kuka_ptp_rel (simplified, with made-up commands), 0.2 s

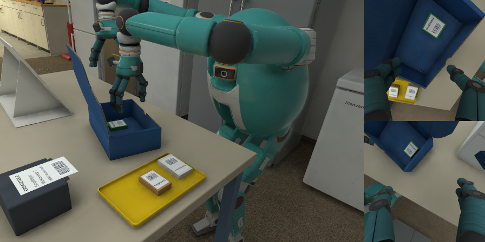R joints 104 81 -66 104 -70 82 -88, 502 -220 193, 5 27 -96, 72 -68 -15, 126, tips 0 -76 146, 12 74 147, -12 74 147. L joints 112 42 -74 88 -85 91 -81, 516 30 130, 1 1 -100, -88 -47 -1, 93, tips 0 56 146, 12 -55 147, -12 -55 147. Torso joints 416. Base. Camera 767 733 443, -48 -76 -45, -86 50 7

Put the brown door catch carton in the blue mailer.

R: PTP_REL {A1 0.09, A2 -0.17, A3 -0.24, A4 -0.16, A5 -0.02, A6 -0.06, A7 -0.03}
L: PTP_REL {A1 -2.09, A2 7.50, A3 0.39, A4 4.88, A5 0.21, A6 -0.38, A7 12.84}
L: GRIP(94.5)
